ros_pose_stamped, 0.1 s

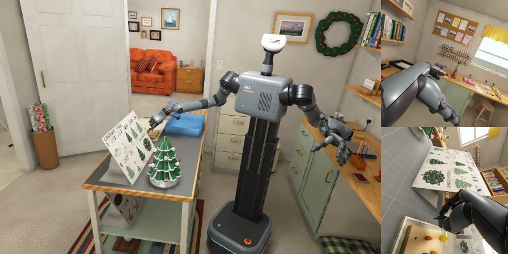R 313 -652 111, 18 -54 -82, 98 11 14, 0, tips 17 35 123, 25 59 124, 6 44 65, -13 41 58. L 368 420 338, 83 -33 -46, -46 -86 -22, 96, tips 17 13 122, 29 -106 123, 6 -107 125, -18 -107 121. Base. Camera 1453 450 836, -75 -51 -41, -58 81 5
right_pose: {position: {x: 0.3131, y: -0.6517, z: 0.1109}, orientation: {x: 0.653, y: 0.696, z: -0.143, w: 0.262}}
right_gripper: {position: 0.0000}
right_thumb: {thumb_x: 0.0166, thumb_y: 0.0351, thumb_z: 0.1231}
right_index: {index_x: 0.0245, index_y: 0.0586, index_z: 0.1242}
right_middle: {middle_x: 0.0056, middle_y: 0.0439, middle_z: 0.0655}
right_ring: {ring_x: -0.0134, ring_y: 0.0414, ring_z: 0.0583}
left_pose: {position: {x: 0.3683, y: 0.4197, z: 0.3383}, orientation: {x: 0.812, y: -0.266, z: 0.519, w: 0.032}}
left_gripper: {position: 0.0960}
left_thumb: {thumb_x: 0.0168, thumb_y: 0.0126, thumb_z: 0.1220}
left_index: {index_x: 0.0291, index_y: -0.1060, index_z: 0.1235}
left_middle: {middle_x: 0.0056, middle_y: -0.1069, middle_z: 0.1246}
left_ring: {ring_x: -0.0180, ring_y: -0.1070, ring_z: 0.1210}
base: {forward: 0.0000, left: 0.0000, turn_left: 0.000}

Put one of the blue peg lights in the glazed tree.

right_pose: {position: {x: 0.3575, y: -0.6151, z: 0.1423}, orientation: {x: 0.605, y: 0.749, z: -0.119, w: 0.244}}
right_thumb: {thumb_x: 0.0178, thumb_y: 0.0398, thumb_z: 0.1218}
right_index: {index_x: 0.0246, index_y: 0.0543, index_z: 0.1231}
right_middle: {middle_x: 0.0056, middle_y: 0.0439, middle_z: 0.0652}
right_ring: {ring_x: -0.0132, ring_y: 0.0410, ring_z: 0.0586}
left_pose: {position: {x: 0.3691, y: 0.4195, z: 0.3384}, orientation: {x: 0.812, y: -0.266, z: 0.519, w: 0.032}}
